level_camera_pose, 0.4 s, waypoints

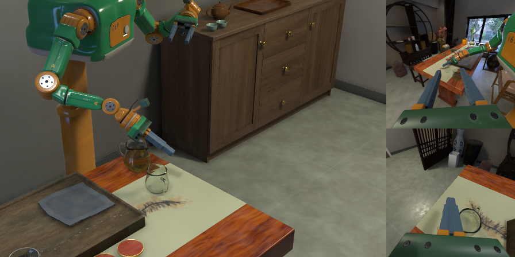R -63 888 1517, 80 55 -23, -28 0 -96, 0. L -45 667 1922, -20 21 -96, -98 -10 18, 48. Camera 1002, 0 47 88, 100 -1 0
R484722629580555477472500404000 L489667730480521404402490518048

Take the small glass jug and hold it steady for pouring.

R481720628574559467458501409040
